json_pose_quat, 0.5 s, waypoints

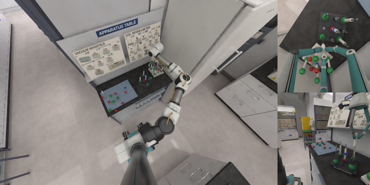R 626 -519 241, 7 0 -100, 96 26 6, 8, tips 0 -10 199, 8 5 199, -11 6 199. Base. Camera 35 -40 1109, 39 -19 -90, -45 -89 0
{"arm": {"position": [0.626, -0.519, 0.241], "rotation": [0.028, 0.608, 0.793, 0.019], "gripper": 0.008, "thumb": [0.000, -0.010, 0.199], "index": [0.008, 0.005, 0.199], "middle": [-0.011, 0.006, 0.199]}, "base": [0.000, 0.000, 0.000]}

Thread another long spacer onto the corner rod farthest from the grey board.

{"arm": {"position": [0.626, -0.517, 0.195], "rotation": [0.036, 0.607, 0.793, 0.021], "gripper": 0.000, "thumb": [0.000, -0.002, 0.196], "index": [-0.005, 0.000, 0.195], "middle": [0.003, -0.002, 0.194]}}
